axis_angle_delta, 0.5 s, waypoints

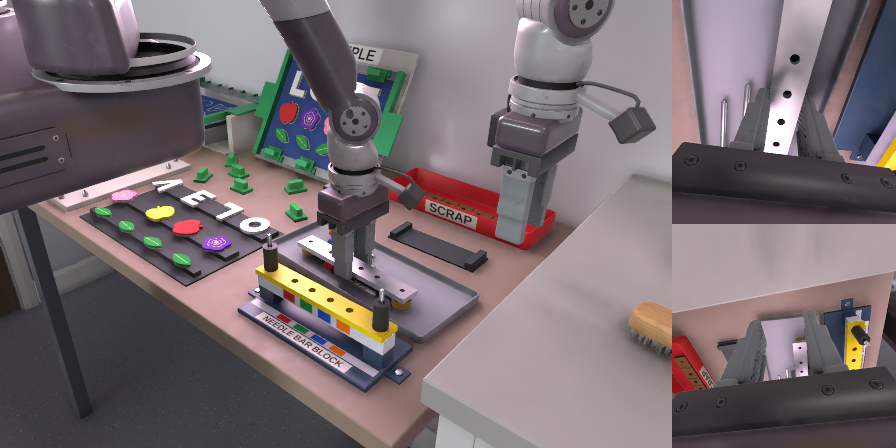R 372 -402 960, 0 0 -100, -100 0 0, 40. L 368 -173 810, 0 -1 -100, -100 7 -1, 31. Base. Camera -152 -597 1239, 66 58 -48, 66 -75 1

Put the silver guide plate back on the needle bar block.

right rotation: 0.71 0.66 -0.25 0.1
left position: -0.4 -0.2 5.8; gripper: 2.1
base: 0.0 0.0 0.0
